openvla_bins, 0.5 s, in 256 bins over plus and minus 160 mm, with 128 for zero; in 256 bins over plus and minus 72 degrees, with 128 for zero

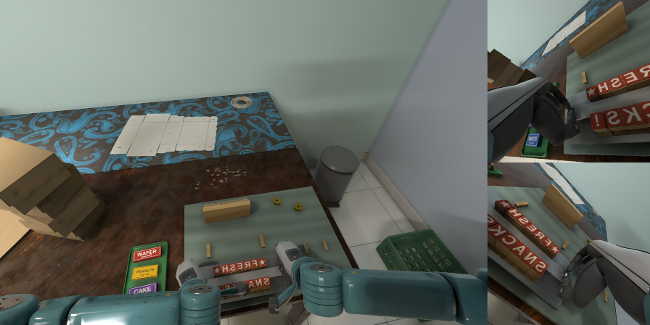R 105 285 611, 0 70 72, -18 -71 68, 5, tips 17 32 106, 19 59 108, 6 45 66. L -119 315 582, 0 70 72, 58 58 -57, 5, tips 18 -32 107, 19 -60 108, 6 -45 66. Base. Camera 1421, 0 -70 -72

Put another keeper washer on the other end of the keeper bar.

128 131 131 128 128 128 6 129 127 128 128 128 128 128 128 129 128 131 131 128 128 128 3 128 128 128 128 128 128 128 128 128 128 128 128
